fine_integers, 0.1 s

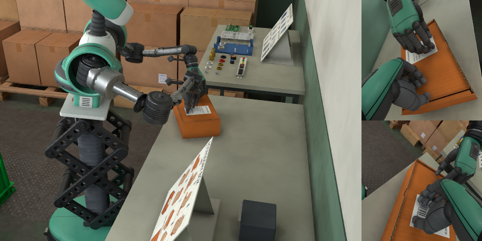R 415 33 98, -1 -1 -100, 3 100 -1, 31, tips 15 24 124, 21 70 125, 5 70 126, -12 70 121, -27 73 109. L 447 167 98, 0 1 -100, -31 95 1, 19, tips 15 -30 124, 20 -64 125, 4 -64 125, -12 -64 122, -27 -66 110. Base. Camera 319 -1659 993, 3 87 -49, 100 -3 2
41493,3288,9843,-533,-31287,97,3144,1502,2368,12401,2091,6990,12530,461,7035,12563,-1235,7043,12133,-2711,7314,10917,44654,16669,9821,-4902,31004,180,1877,1496,-3027,12405,2027,-6448,12503,418,-6360,12499,-1203,-6429,12200,-2706,-6595,10957,0,0,0

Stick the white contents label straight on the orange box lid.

41544,3305,9597,-513,-31240,141,3162,1478,2428,12440,2092,6943,12539,361,7031,12563,-1238,7037,12136,-2715,7296,10917,44692,16743,9263,-4943,31061,294,2209,1480,-2997,12459,2126,-6758,12611,410,-6691,12673,-1201,-6434,12197,-2702,-6611,10959,2,10,2
